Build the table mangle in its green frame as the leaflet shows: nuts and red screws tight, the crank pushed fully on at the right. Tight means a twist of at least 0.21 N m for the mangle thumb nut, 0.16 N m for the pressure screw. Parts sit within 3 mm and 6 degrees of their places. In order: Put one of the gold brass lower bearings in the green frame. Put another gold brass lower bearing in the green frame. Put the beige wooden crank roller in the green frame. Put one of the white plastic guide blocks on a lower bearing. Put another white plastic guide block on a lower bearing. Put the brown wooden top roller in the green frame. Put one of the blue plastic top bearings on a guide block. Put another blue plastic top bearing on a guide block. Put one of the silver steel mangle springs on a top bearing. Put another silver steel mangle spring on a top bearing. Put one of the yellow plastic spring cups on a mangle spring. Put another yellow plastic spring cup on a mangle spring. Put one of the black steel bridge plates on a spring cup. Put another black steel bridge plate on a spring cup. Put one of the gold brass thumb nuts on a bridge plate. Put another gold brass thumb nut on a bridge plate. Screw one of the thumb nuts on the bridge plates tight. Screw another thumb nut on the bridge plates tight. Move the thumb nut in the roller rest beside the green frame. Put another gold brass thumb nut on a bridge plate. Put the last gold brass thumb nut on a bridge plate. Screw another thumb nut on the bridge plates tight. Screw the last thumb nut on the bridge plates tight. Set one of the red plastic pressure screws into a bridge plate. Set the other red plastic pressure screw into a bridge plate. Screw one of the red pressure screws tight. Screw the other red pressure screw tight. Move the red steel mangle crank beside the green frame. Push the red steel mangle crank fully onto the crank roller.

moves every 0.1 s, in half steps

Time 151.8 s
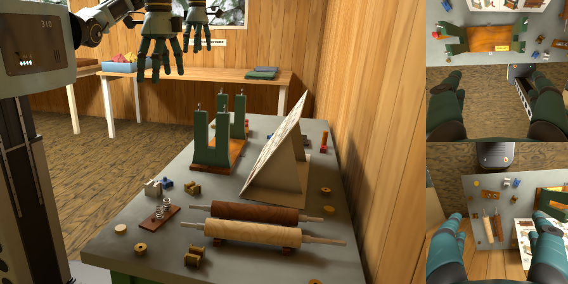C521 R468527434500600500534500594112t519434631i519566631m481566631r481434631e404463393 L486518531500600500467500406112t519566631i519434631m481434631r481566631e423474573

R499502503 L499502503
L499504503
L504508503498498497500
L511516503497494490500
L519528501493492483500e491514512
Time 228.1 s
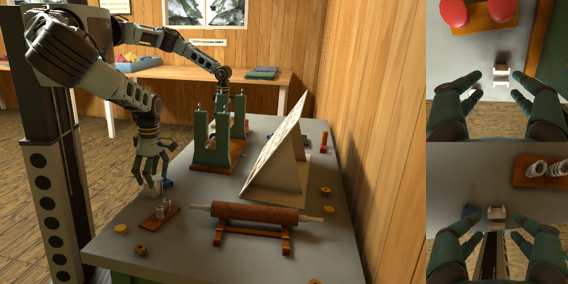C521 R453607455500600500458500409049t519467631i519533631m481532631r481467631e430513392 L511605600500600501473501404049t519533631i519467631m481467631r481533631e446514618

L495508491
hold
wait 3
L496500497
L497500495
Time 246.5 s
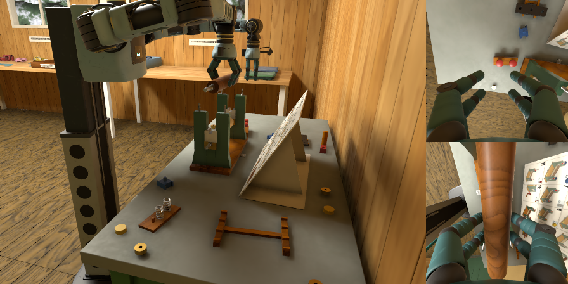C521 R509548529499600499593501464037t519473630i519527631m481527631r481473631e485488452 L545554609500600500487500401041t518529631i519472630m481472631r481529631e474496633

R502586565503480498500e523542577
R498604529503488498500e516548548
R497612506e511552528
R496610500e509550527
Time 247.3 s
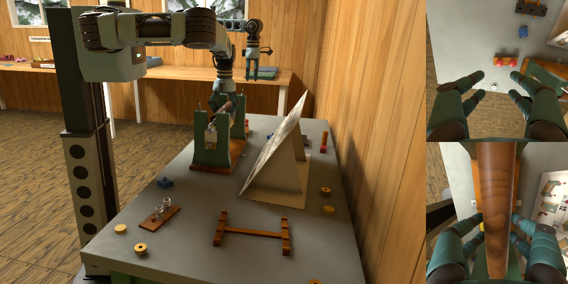C521 R510578535499600500596501471037t519473630i519527631m481527631r481473631e488503463 L545554609500600500487500401041t518529631i519472630m481472631r481529631e474497633

hold
R496498497
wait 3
R496496497
R495496498
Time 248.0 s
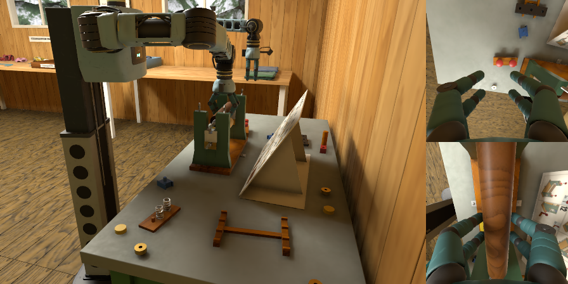C521 R510579535499600500596501471037t519473630i519527631m481527631r481473631e488503463 L545554609500600500487500401041t518529631i519472630m481472631r481529631e474496633

hold
hold
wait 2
R496500497
R495504498
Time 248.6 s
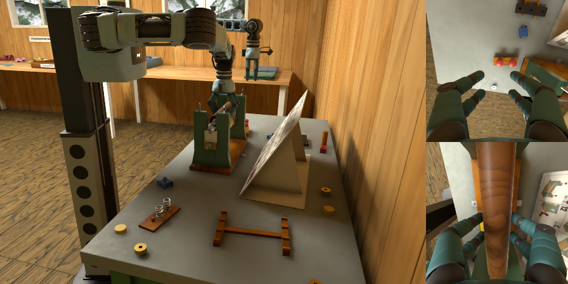C521 R509579536500600500596501471037t519473630i519527631m481527631r481473631e488503463 L545554609500600500487500401041t518529631i519472630m481472631r481529631e474496633

R495508498
R495510498
R496510497
R496510497
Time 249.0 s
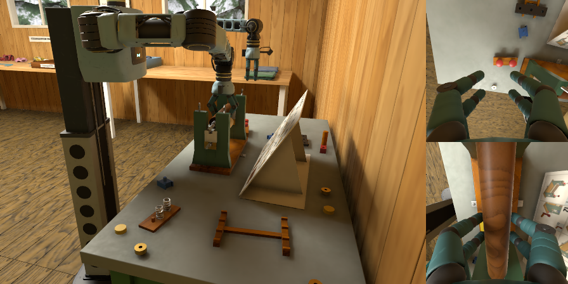C521 R509581536499600500596501471037t519473630i519527631m481527631r481473631e488504463 L545554609500600500487500401041t518529631i519472630m481472631r481529631e474496633

R496510497
R496512497
R496512497
R498512497
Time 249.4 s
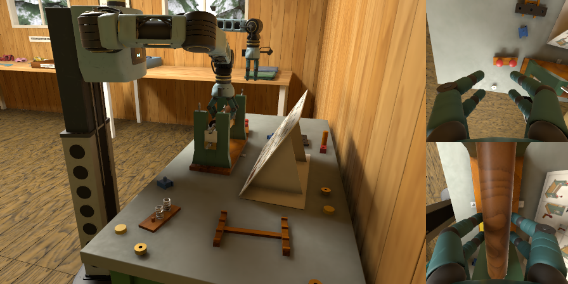C521 R509583536500600500596501471037t519473630i519527631m481527631r481473631e488505463 L545554609500600500487500401041t518529631i519472630m481472631r481529631e474496633

R498508497
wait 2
R496502497t500510498i500483495m500483495r500516496
Rt500502499i500496499m500496499r500504499
Rt500498500i500502500m500502500r500498500
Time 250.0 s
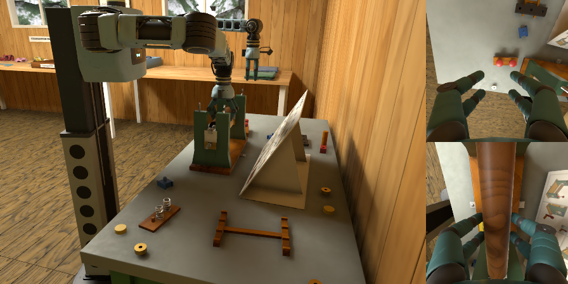C521 R509584536500600500596500471039t519472630i519528631m481528631r481472631e488506464 L545554609500600500487500401041t518529631i519472630m481472631r481529631e474496633

R498500497t500497500i500504500m500504500r500496500
Rt500494500i500506500m500506500r500493500
Rt500493500i500507500m500507500r500493500
Rt500495500i500505500m500505500r500495500
